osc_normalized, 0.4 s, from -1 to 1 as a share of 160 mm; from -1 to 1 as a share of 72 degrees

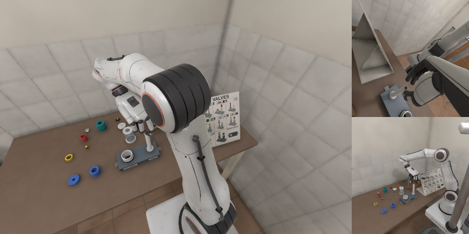R 476 85 216, 0 0 -100, -88 -48 0, 29, tips 21 41 177, 34 92 178, 9 92 178, -14 58 92, -30 55 82. Base. Camera 16 125 737, 64 -28 -71, -40 -92 0

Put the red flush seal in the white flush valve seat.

[-0.002, 0.002, 0.128, -0.002, 0.004, 0.205, 0.56, 0.000, 0.000, 0.000, 0.000, 0.000, 0.000, 0.000, 0.000, 0.000, 0.000, -0.007, 0.006, -0.002, 0.002, 0.010, 0.000, 0.000, 0.000]
